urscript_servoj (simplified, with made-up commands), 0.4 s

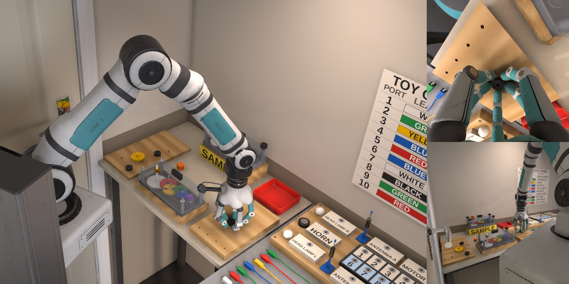R joints 41 36 108 0 36 -13, 439 -334 837, -1 0 -100, 88 -47 -1, 30, tips 0 -23 146, 21 -7 146, 13 18 146, -15 19 146, -21 -7 146. Torso joints 667. Base. Camera -640 -737 1928, 75 34 -58, 45 -89 7
servoj([0.7207, 0.6313, 1.8917, -0.0052, 0.6255, -0.2220])
rq_move(206)
set_thumb([0.000, -0.023, 0.146])
set_index([0.021, -0.007, 0.146])
set_middle([0.013, 0.018, 0.146])
set_ring([-0.015, 0.019, 0.146])
set_little([-0.021, -0.007, 0.146])
set_torso([0.667])
set_base([0.000, 0.000, 0.0000])

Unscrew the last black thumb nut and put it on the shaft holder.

servoj([0.7153, 0.5626, 1.9098, 0.0015, 0.6699, -0.0360])
rq_move(203)
set_thumb([0.000, -0.024, 0.146])
set_index([0.022, -0.007, 0.146])
set_middle([0.014, 0.019, 0.146])
set_ring([-0.015, 0.020, 0.146])
set_little([-0.023, -0.007, 0.146])
